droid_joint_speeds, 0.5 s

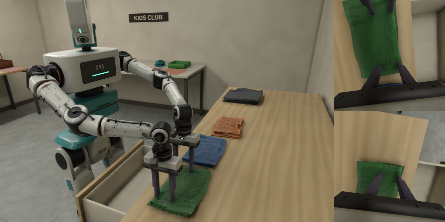R joints 68 10 -64 40 60 -86 -74, 618 -164 831, 1 0 -100, -99 -16 -1, 50. L joints 77 -2 -94 38 -94 75 -40, 589 21 831, 2 -5 -100, -99 -17 -1, 56. Torso joints 402. Base. Camera 1034 -721 1436, -54 76 -36, 82 57 -3

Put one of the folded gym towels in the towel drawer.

[0.00, -0.05, 0.00, -0.11, -0.01, 0.04, -0.05, 0.56, -0.04, -0.06, 0.00, -0.14, 0.00, -0.03, -0.08, 0.56, 0.000, 0.000, 0.000, 0.000]
